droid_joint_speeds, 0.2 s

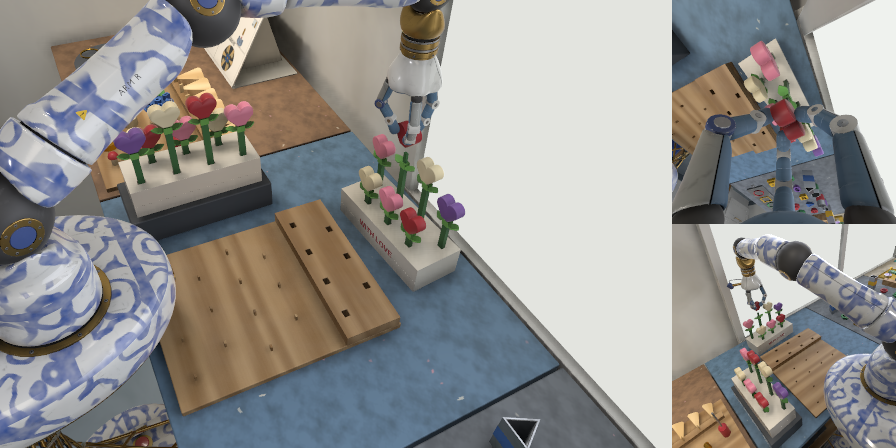R joints -18 58 -41 49 34 82 48, 675 18 233, 0 -1 -100, 50 -87 0, 26, tips 0 -21 146, 20 11 147, -17 9 146. Torso joints 588. Base. Camera 129 -568 792, 40 58 -71, 84 -54 4

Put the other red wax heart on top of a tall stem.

[-0.04, -0.04, 0.00, 0.14, 0.01, -0.12, -0.01, 0.93, 0.000, 0.000, 0.000, 0.000, 0.000, 0.000, 0.002, -0.006, 0.004, 0.000, 0.000, 0.000, 0.00]
